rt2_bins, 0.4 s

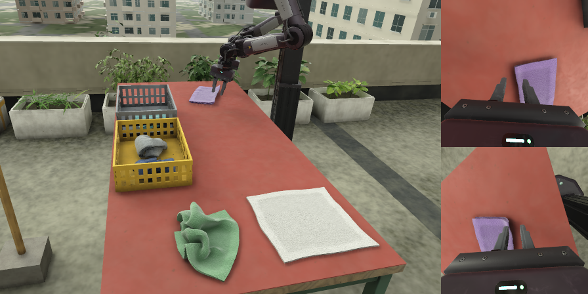R 214 -125 866, 19 0 -98, -97 12 -19, 24. L 245 96 869, 19 -5 -98, 93 -31 19, 35. Base. Camera 218 1687 1391, 0 -89 -47, -100 -3 5

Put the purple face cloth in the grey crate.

0 132 108 142 126 137 127 191 140 111 141 140 135 80 160 128 128 128
